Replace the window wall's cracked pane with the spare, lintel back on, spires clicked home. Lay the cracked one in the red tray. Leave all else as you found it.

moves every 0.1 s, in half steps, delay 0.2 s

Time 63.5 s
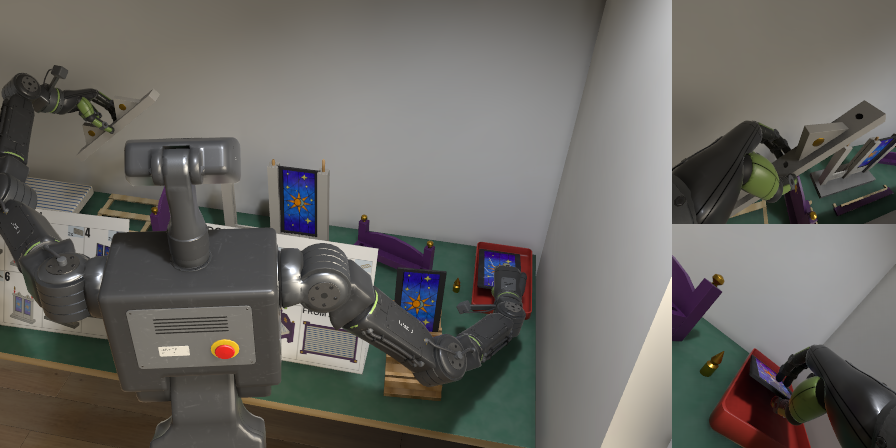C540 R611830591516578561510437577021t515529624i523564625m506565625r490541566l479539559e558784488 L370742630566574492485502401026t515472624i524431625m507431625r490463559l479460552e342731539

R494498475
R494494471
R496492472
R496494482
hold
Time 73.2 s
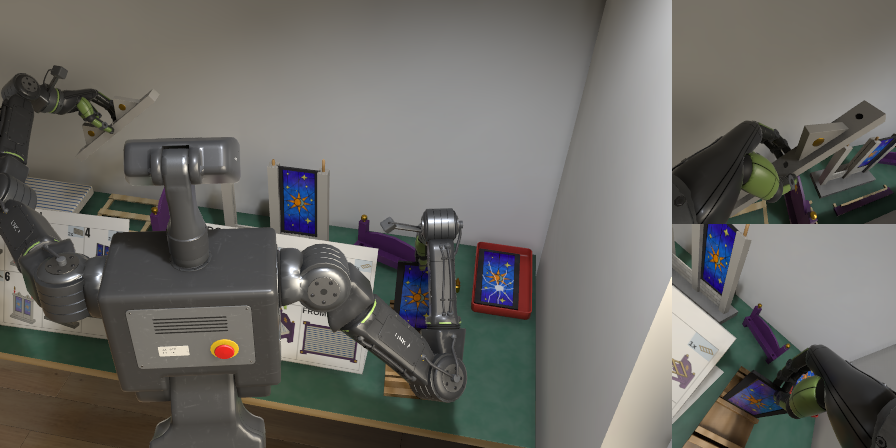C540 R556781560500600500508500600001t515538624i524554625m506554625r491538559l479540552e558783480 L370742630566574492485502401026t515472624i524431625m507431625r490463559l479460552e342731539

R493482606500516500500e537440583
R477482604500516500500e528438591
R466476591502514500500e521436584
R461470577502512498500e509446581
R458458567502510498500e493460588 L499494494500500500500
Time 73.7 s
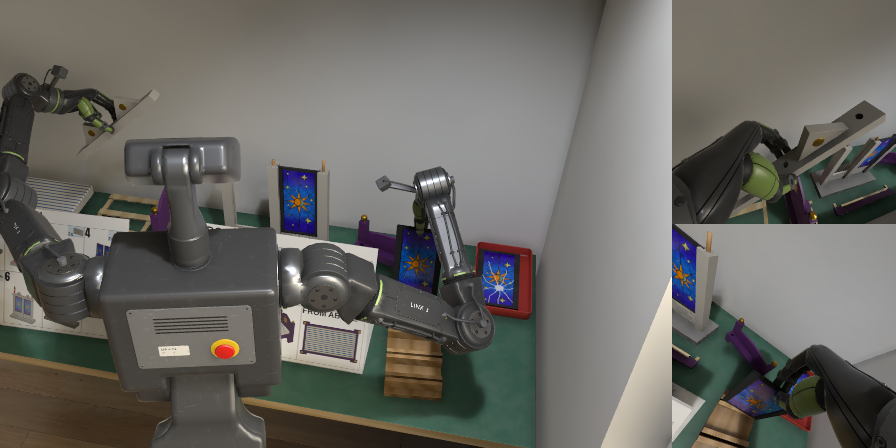C540 R554773582499600499519501598001t515538624i524554625m506554625r491538559l479540552e570766497 L370742631566574492485502401026t515472624i524431625m507431625r490463559l479460552e342730539

R457442559e476478592
R455426554e466480597
R454412546504498500500e464470593
R454402540504496498500e467452585
R459396535504496498500e472430574
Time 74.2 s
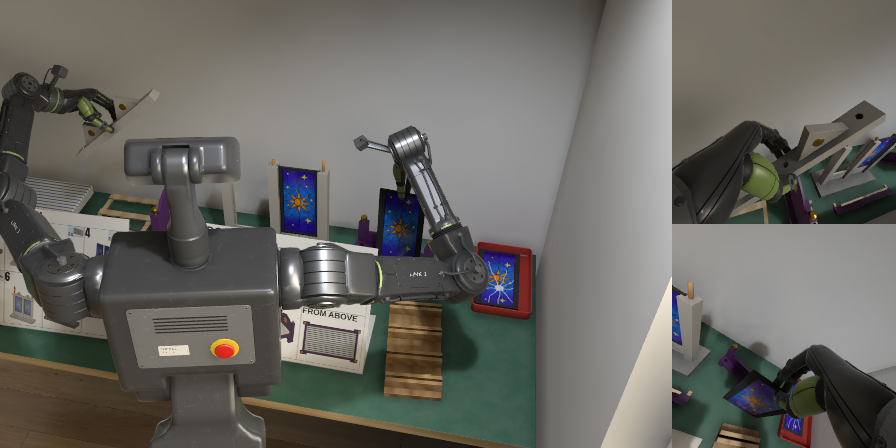C540 R544761600500600499527501596001t515538624i524554625m506554625r491538559l479540552e568755521 L370742630566574492485502401026t515472624i524431625m507431625r490463559l479460552e342730539

R463392531502496500500e475418562
R468390527502496500500e473412554
R470388526504494500500e474406544
R474388524e473404532 Le504494504
R474386520504496500500e463404533
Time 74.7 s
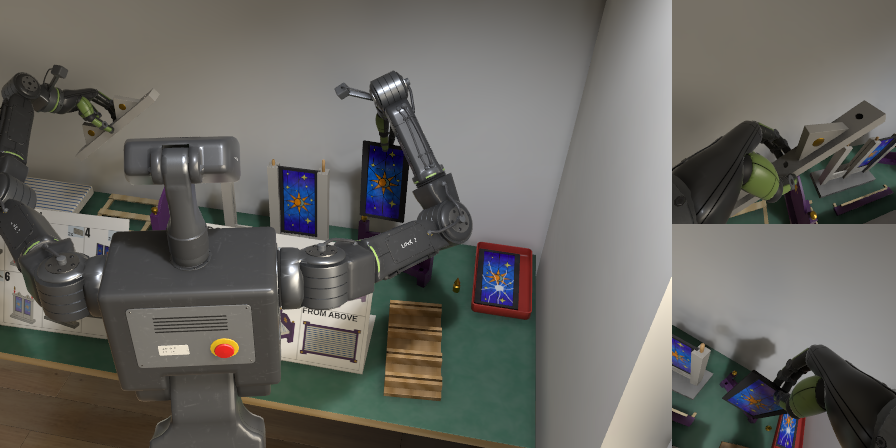C540 R534734610500600501524499597001t515538624i524554625m506554625r491538559l479540552e560737539 L370742631566574492485502401026t515472624i524431625m507431625r490463559l479460552e342730539

R464392519e453410532
R448404520502496498500e443418531
R426422522e435426531
R408446522502498500500e431442530
R396470521
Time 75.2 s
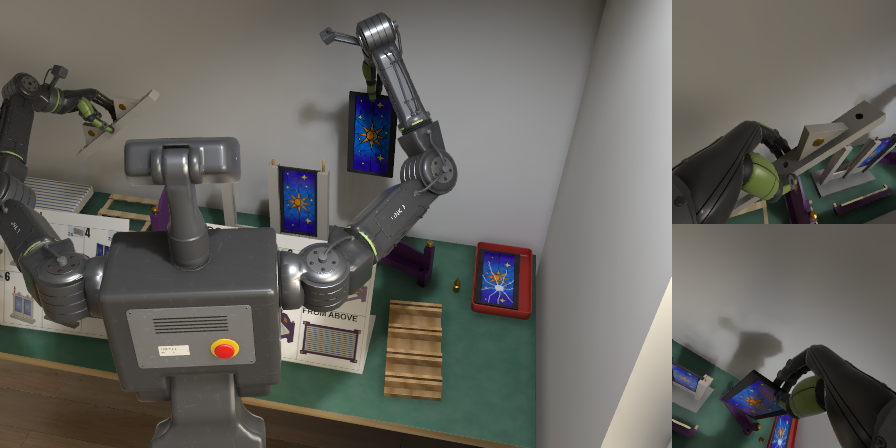C540 R524706616500600502520498598001t515538624i524554625m506554625r491538559l479540552e550712547 L370742630566574492485502401026t515472624i524431625m507431625r490463559l479460552e342730539

R392488521
R390496519
R390498519
R390500517502500500500
R390504517
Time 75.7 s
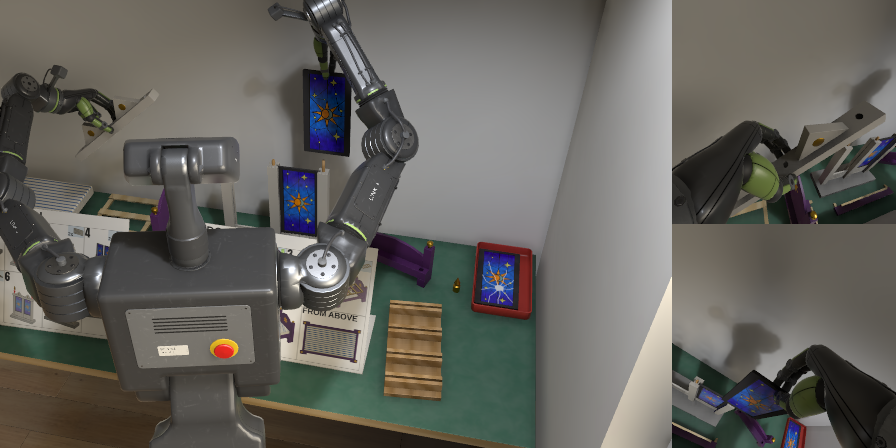C540 R497699623500600502519498598001t515538624i524554625m506554625r491538559l479540552e530702556 L370742631566574492485502401026t515472624i524431625m507431625r490463559l479460552e342730539

R390508517
R392510517e405482506
R398512515
R411512512502500500500
R431510508
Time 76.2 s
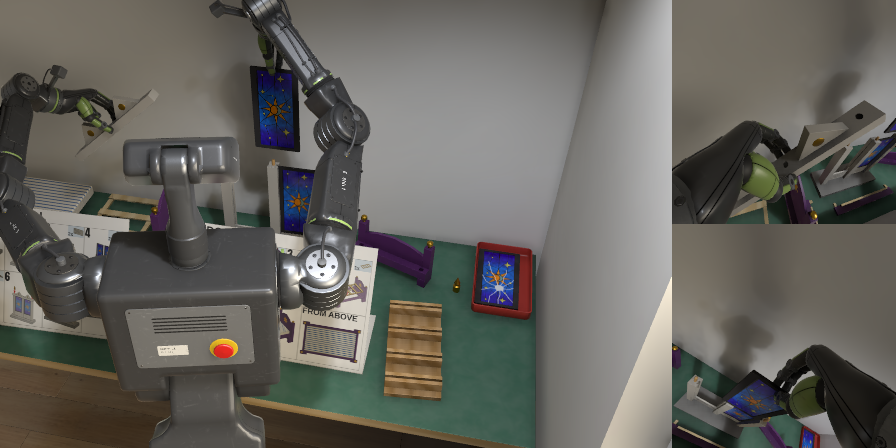C540 R466701629500600502519498598001t515538624i524554625m506554625r491538559l479540552e506698560 L370742631566574492485502401026t515472624i524431625m507431625r490463559l479460552e342730539

R455506504
R482502500
hold
hold
hold
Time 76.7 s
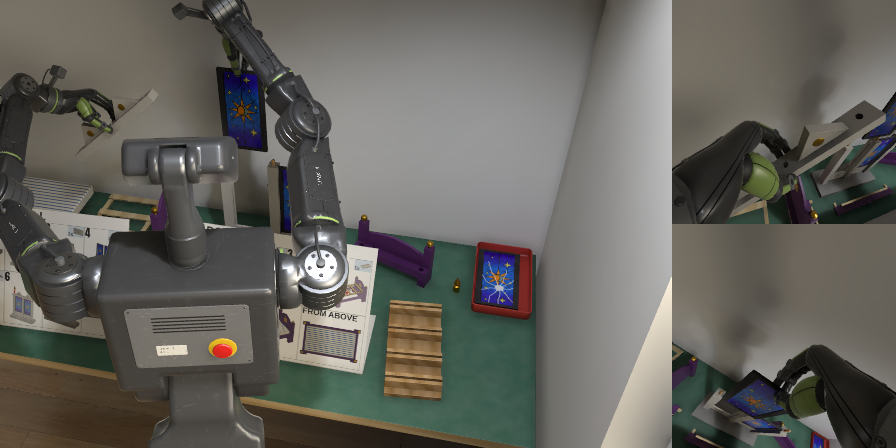C540 R449704632500600502519498598001t515538624i524554625m506554625r491538559l479540552e490696558 L369742631566574492485502401026t515472624i524431625m507431625r490463559l479460552e342730539

hold
hold
hold
hold
R506498495
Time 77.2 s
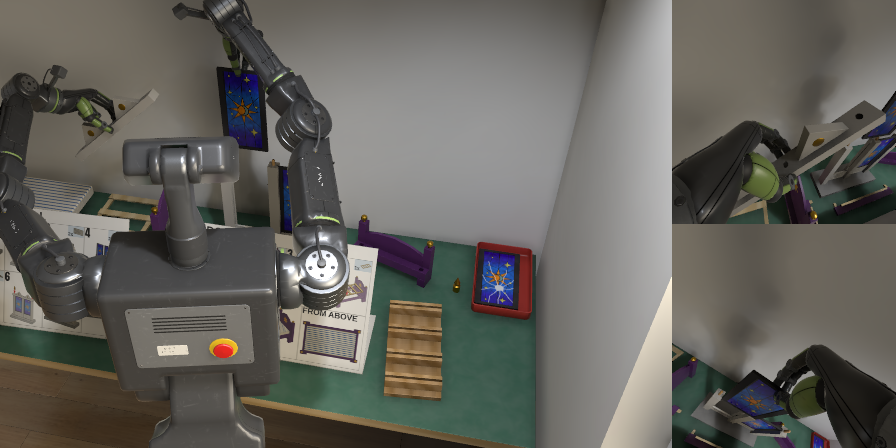C540 R449704632500600503519497598001t515538624i524554625m506554625r491538559l479540552e490696558 L370742631566574492485502401026t515472624i524431625m507431625r490463559l479460552e342730539

hold
hold
hold
R505508510500498500500 L508498495501500508500
R508518523502496502500 L517500491502500518500
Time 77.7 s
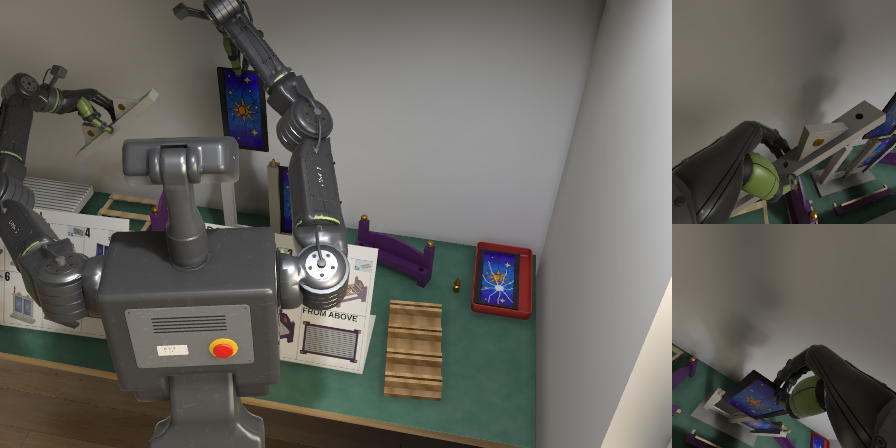C540 R450704632500600503519497598001t515538624i524554625m506554625r491538559l479540552e491696558 L370742631566574492485502401026t515472624i524431625m507431625r490463559l479460552e342730539

R509524517 L525500490504500526500
R508526505 L531500491505502531500
R504526496 L533500491505502533500
R504526494 L531502491505502535500
R502522496 L529502490505502535500e504480500
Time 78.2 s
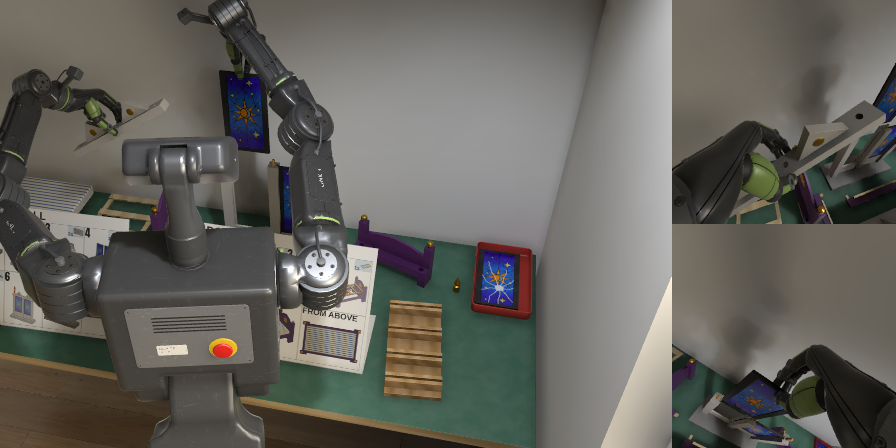C540 R450708635499600503517497599001t515538624i524554625m506554625r491538559l479540552e492699560 L372743630555583493485502401026t515472624i524431625m507431625r490463559l479460552e340729538

R502522496 L531502491505502533500
R502512496 L531502489505502533500
R502502496 L531504489505502533500
L529504490505502531500
L527502492506502529500
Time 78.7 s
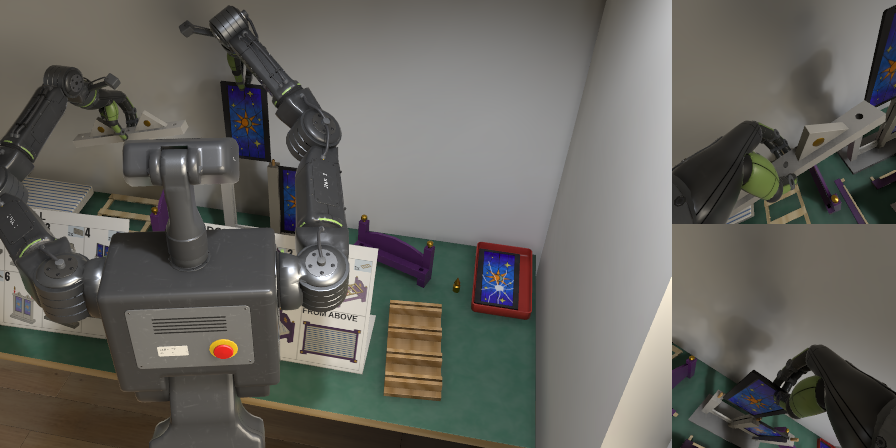C540 R450715635499600504517497598001t515538624i524554625m506554625r491538559l479540552e495704562 L380745628524597497483501402026t515472624i524431625m507431625r490463559l479460552e340725538

L523500494504502522500
L517500493503500514500
L508498495501500508500
hold
L502496498500500500500
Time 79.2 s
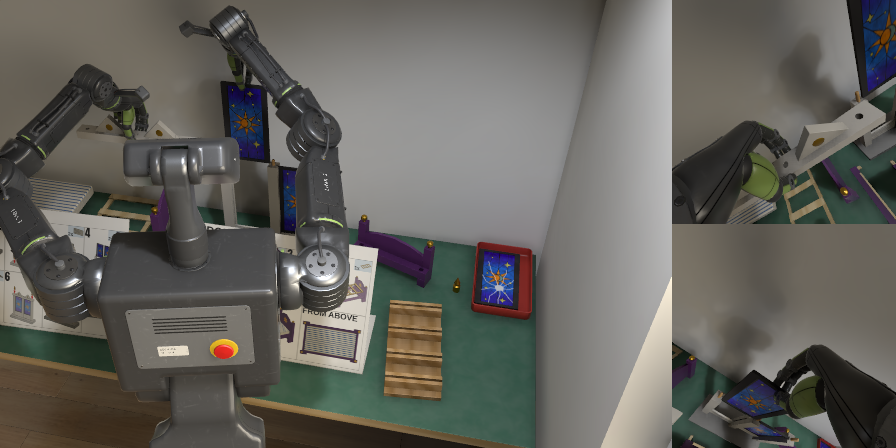C540 R450715635499600503517497598001t515538624i524554625m506554625r491538559l479540552e495704562 L384747627501600501481501402026t515472624i524431625m507431625r490463559l479460552e343722539

hold
hold
hold
hold
R504500496
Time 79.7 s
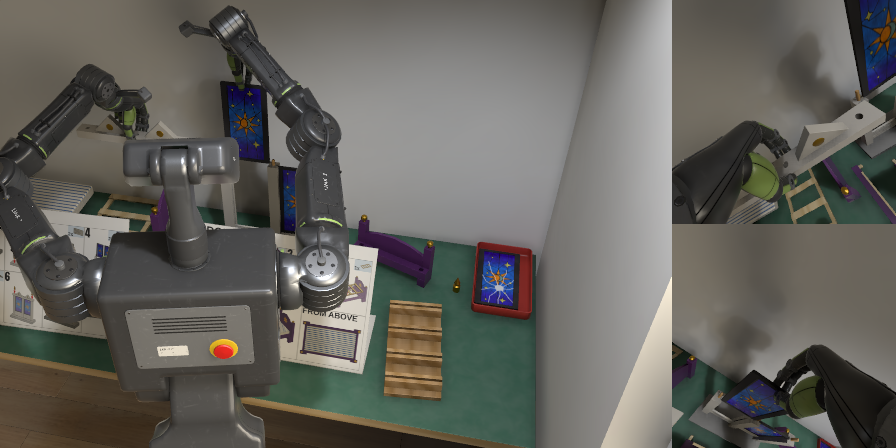C540 R450715635499600503517497598001t515538624i524554625m506554625r491538559l479540552e495704562 L384747627500600501482501402026t515472624i524431625m507431625r490463559l479460552e343722540

R504504498
R504508500
R504510498
R502508496
R502508496
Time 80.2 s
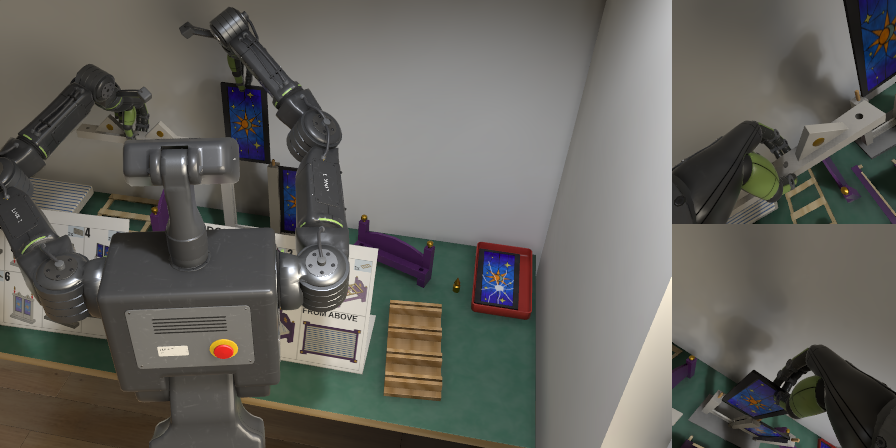C540 R450716636499600503517497598001t515538624i524554625m506554625r491538559l479540552e495705562 L385747627500600501481501402026t515472624i524431625m507431625r490463559l479460552e343722540

R504508496
R504510496e502500504
R504508496
hold
R502500496498500500500 L502498496
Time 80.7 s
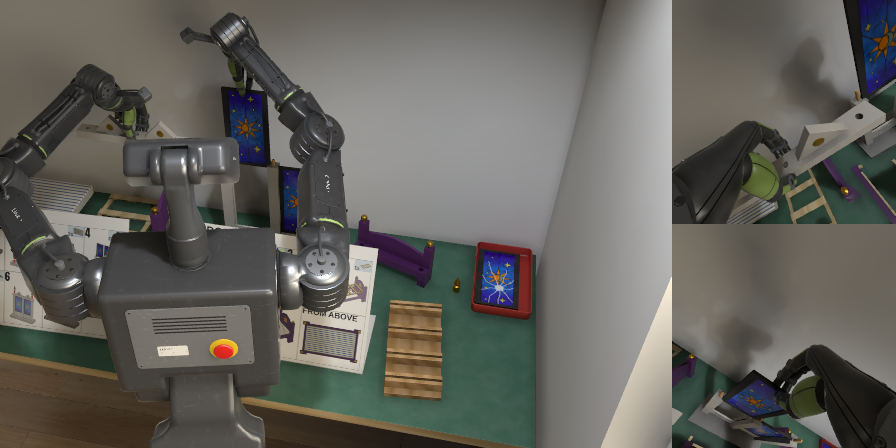C540 R450719636500600503517497598001t515538624i524554625m506554625r491538559l479540552e497707563 L385747627500600501481501402026t515472624i524431625m507431625r490463559l479460552e343722539

hold
hold
hold
R504526496
R504556498
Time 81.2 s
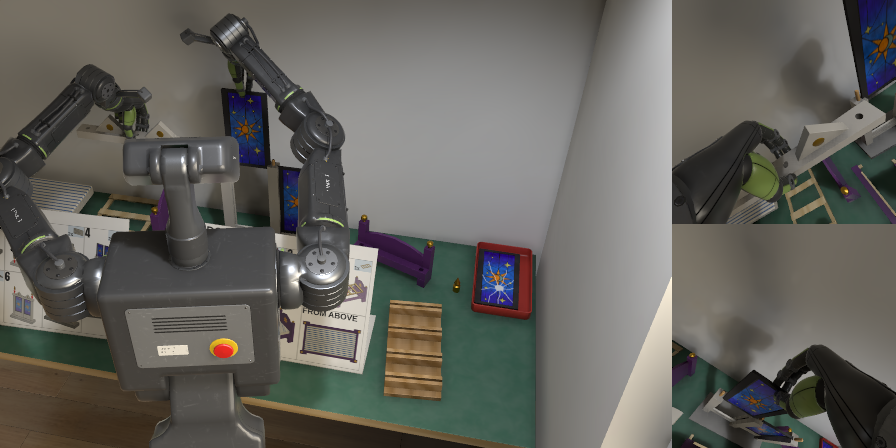C540 R450720636500600503517497599001t515538624i524554625m506554625r491538559l479540552e497707563 L385747627500600501482501402026t515472624i524431625m507431625r490463559l479460552e343722539

R504574498
R502574498
R502574496
R502574496
R502574496
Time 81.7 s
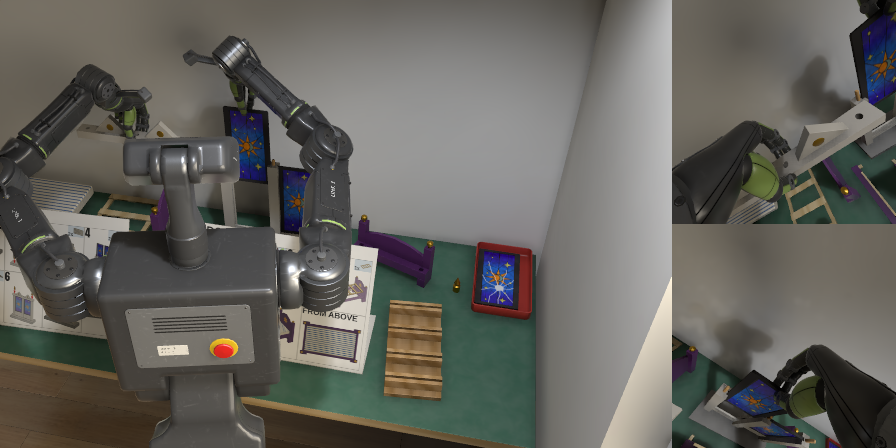C540 R450734636500600503517497599001t515538624i524554625m506554625r491538559l479540552e501716565 L385747627500600501482501402026t515472624i524431625m507431625r490463559l479460552e343722539

R502576496e514542501
R500576496e512538501
R502574496
R502568498
R502560498
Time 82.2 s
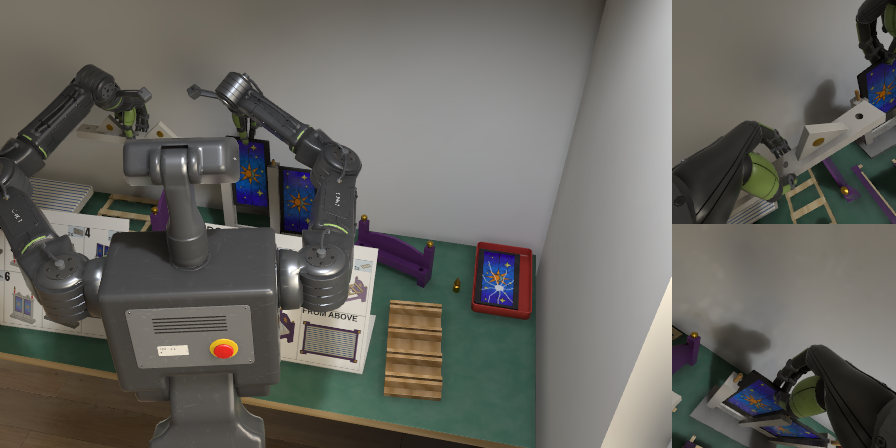C540 R450755636500600503517497599001t515538624i524554625m506554625r491538559l479540552e506728566 L385747627500600501482501402026t515472624i524431625m507431625r490463559l479460552e343722539

R502546496
R502528496502500500500
R502512496
hold
hold
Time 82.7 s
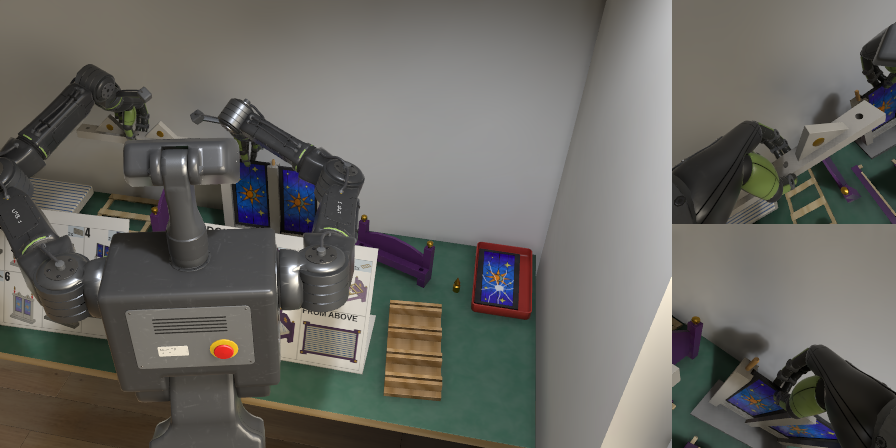C540 R450769636500600503517497598001t515538624i524554625m506554625r491538559l479540552e508737565 L385747627500600501482501402026t515472624i524431625m507431625r490463559l479460552e343722539

hold
hold
hold
R502496500
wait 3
Rt501505499i499498499m500497499
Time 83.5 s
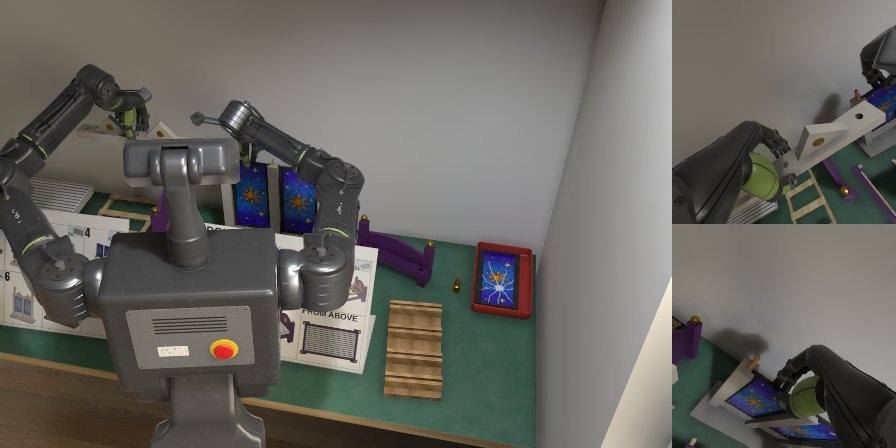C540 R450770636500600503517497598001t515538624i524554625m506554625r491538559l479540552e508737565 L385747627500600501482501402026t515472624i524431625m507431625r490463559l479460552e343722539

Rt500499500i500499500m500499500
Rt500498500i500502500m500502500
Rt500496500i500504500m500504500
Rt500495500i500508500m500508500r500500502l500500502
Rt500495500l500500503
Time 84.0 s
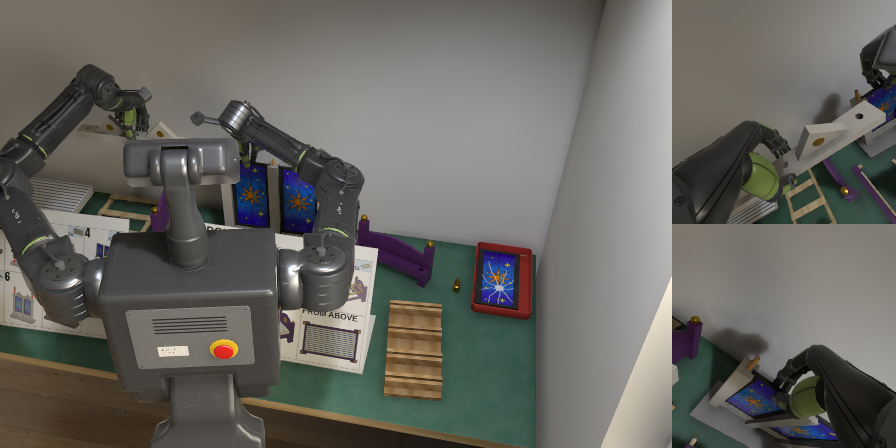C540 R450770636500600503517497598003t515537624i524554625m506554625r491538559l479540552e508737565 L385747627500600501482501402026t515472624i524431625m507431625r490463559l479460552e343722539

Rt500497500r500501505l500499503
Rt500499500r500501503l500501504
Rl500500503
Rr500500502l500500503
Rr500500502l500500502
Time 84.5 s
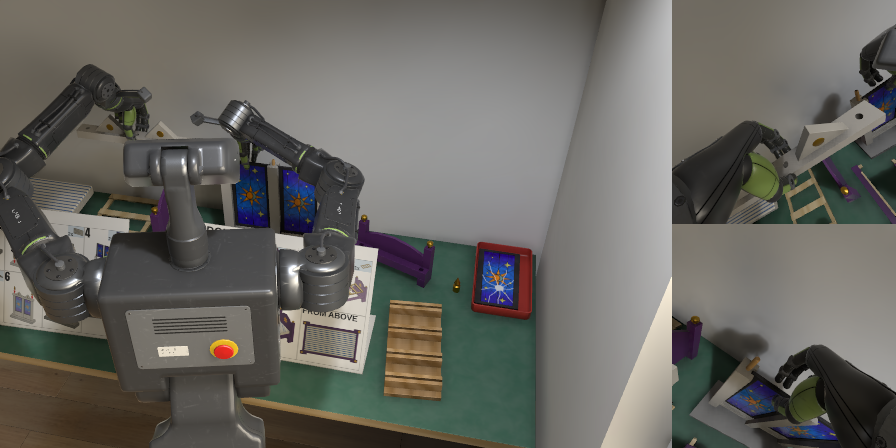C540 R450770636500600503517497598016t515531624i524562625m506562625r491539563l479539556e508737565 L385747627500600501482501402026t515472624i524431625m507431625r490463559l479460552e343722539

hold
Rr499501501l500500501
R502484496t500491500i500509500m501510500r499501501
R502458496
R504432494i500508500
R513414491500500502500m500503500
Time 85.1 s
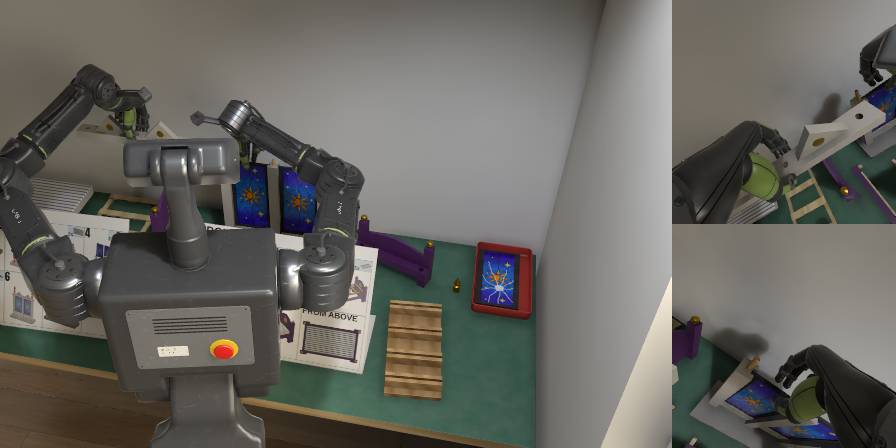C540 R450769636500600503517497598019t515530624i524564625m506564625r490539565l478539559e508737565 L385747627500600501482501402026t515472624i524431625m507431625r490463559l479460552e343722539

R536424479499500506500e532462499
R565450465501500510500
R588478455501500512500
R596494452501500514500
R597496450501502516500 L520498500
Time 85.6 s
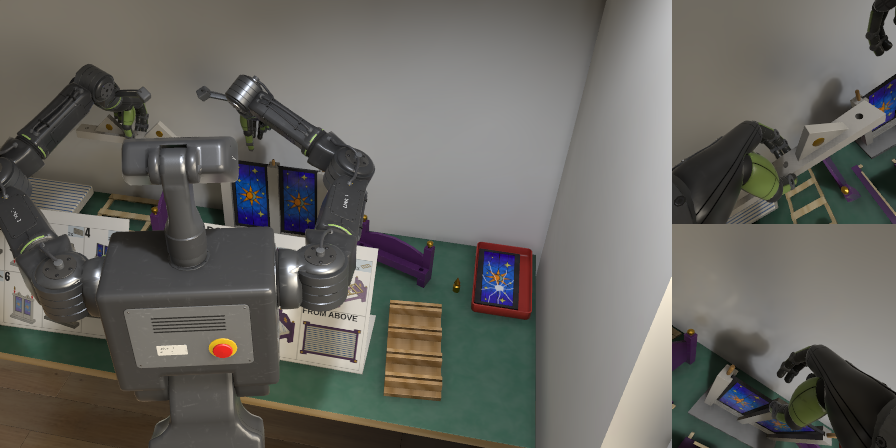C540 R457751632496600504517497598035t515522624i524572625m506572625r490540566l478539560e516729565 L384747627500600501482501402026t515472624i524431625m507431625r490463559l479460552e343721539

R593498450499502516500 L546498500
R593498450499500514500 L576500500
R594500452499500514500 L600502503
R594498452501500516500e590510429 L612502506e565490538
R593498450501500516500 L614502504e571486536
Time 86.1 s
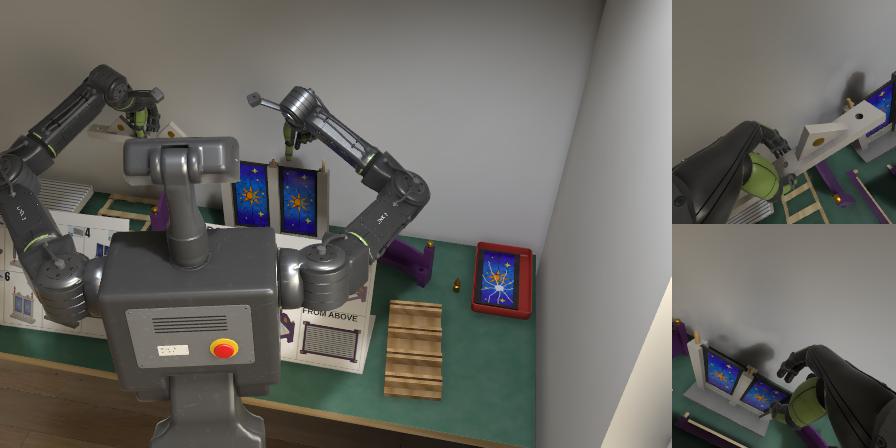C540 R481750620483598506518498598035t515522624i524572625m506572625r490540566l478539560e544736553 L394747627500600501482501402026t515472624i524431625m507431625r490463559l479460552e347721543

R588496451501500514500 L612500504
R580498455501500512500 L610502503
R565498463499500510500 L610504505
R546496474499500508500 L610504503
R528496482 L608502503500500500500
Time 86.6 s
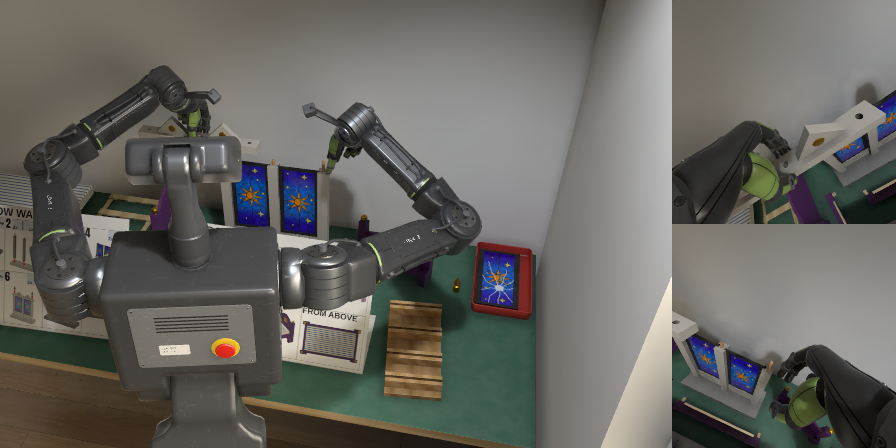C540 R505750607470595507519499598035t515522624i524572625m506572625r490540566l478539560e566737532 L424748629500600501482501402026t515472624i524431625m507431625r490463559l479460552e367719552

R511498491500500502500 L608502505e611486512
L606502505e610474499
L602500503e615480492
L578508501
L542522498
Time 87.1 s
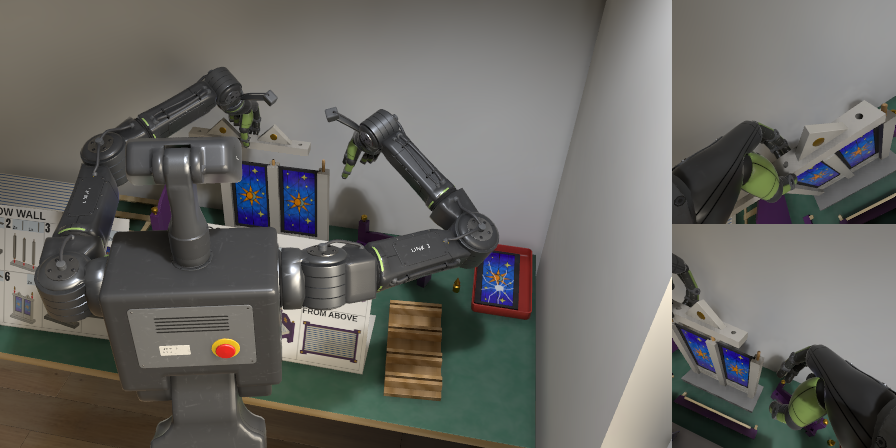C540 R512750604466594507519500598035t515522624i524572625m506572625r490540566l478539560e571736523 L454750631500600500481500402026t515472624i524431625m507431625r490463559l479460552e394716556

L510524499500498498500
L498512498
hold
hold
hold
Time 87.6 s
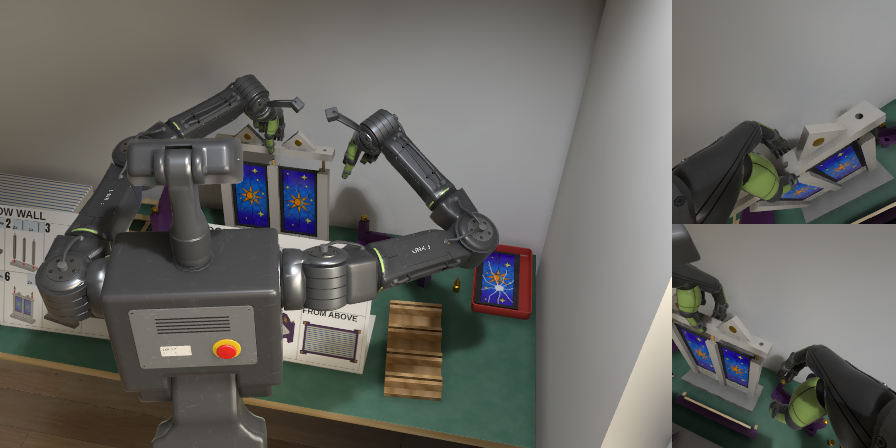C540 R512750604466594507519500598035t515522624i524572625m506572625r490540566l478539560e571736524 L466755632500600500482500402026t515472624i524431625m507431625r490463559l479460552e406717554

hold
hold
hold
hold
hold
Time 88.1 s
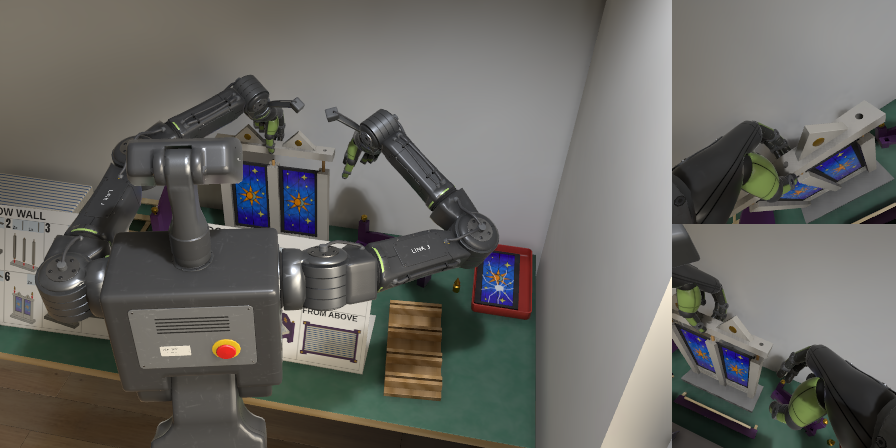C540 R513750604466594507519500598035t515522624i524572625m506572625r490540566l478539560e571736524 L466754632500600500482500402026t515472624i524431625m507431625r490463559l479460552e406717554

hold
R494496496 L494498496
L492498495
R494498497
hold
hold
